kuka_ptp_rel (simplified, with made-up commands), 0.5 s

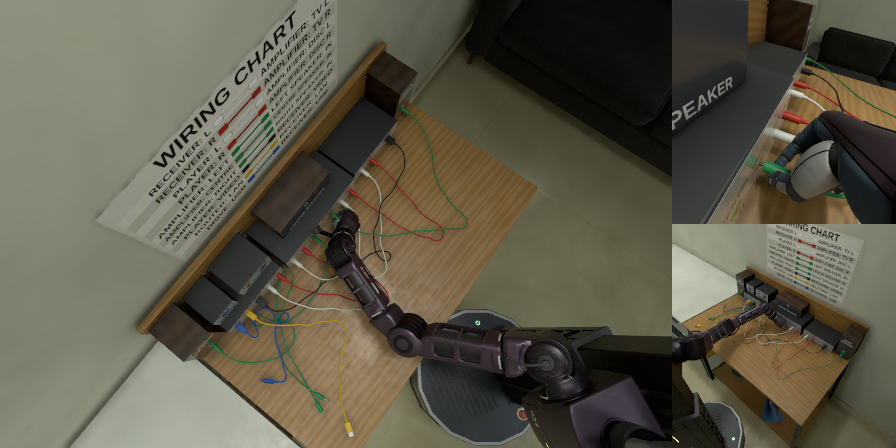R joints 56 22 72 64 100 67 -91, 337 -683 42, 22 -43 -88, -89 -46 0, 0, tips 12 31 104, 13 49 105, 5 37 53, -9 36 47, -18 35 43. Torso joints 559. Base. Camera 459 -387 1240, -9 -23 -97, -92 39 0

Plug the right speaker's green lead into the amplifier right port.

PTP_REL {A1 0.23, A2 0.83, A3 -0.19, A4 -1.70, A5 -0.27, A6 -0.06, A7 0.90}
